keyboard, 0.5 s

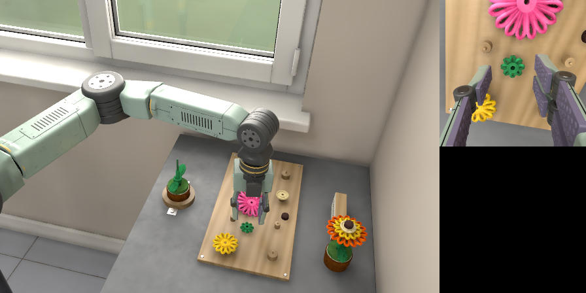R 97 758 675, 0 100 0, 100 0 -1, 48. Base. Camera 822, 2 64 77, 100 -4 0

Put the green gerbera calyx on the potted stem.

> f18 e1
